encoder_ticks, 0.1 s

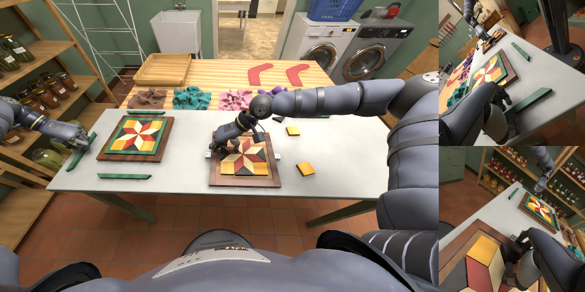R joints 98 42 -113 111 110 -38 -25, 438 -60 33, -9 1 -100, 13 99 -1, 17, tips 18 24 107, 17 68 108, 6 44 63, -10 42 56, -22 41 51. L joints 80 52 -90 29 126 -100 -121, 530 512 12, 0 0 -100, 12 99 0, 10, tips 17 -29 106, 18 -64 107, 6 -43 74, -10 -40 66, -21 -40 60. Torso joints 657. Camera 124 -8 500, 60 -6 -80, -11 -99 0
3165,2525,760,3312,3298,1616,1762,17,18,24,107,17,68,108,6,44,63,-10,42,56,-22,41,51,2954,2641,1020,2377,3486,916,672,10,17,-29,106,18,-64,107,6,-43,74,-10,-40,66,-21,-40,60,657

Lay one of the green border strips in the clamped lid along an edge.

3155,2524,757,3308,3291,1623,1759,2,17,30,105,18,60,106,6,44,63,-10,42,56,-21,41,51,2947,2638,1020,2375,3483,920,672,4,17,-34,106,18,-60,107,6,-43,74,-9,-40,66,-21,-40,60,657
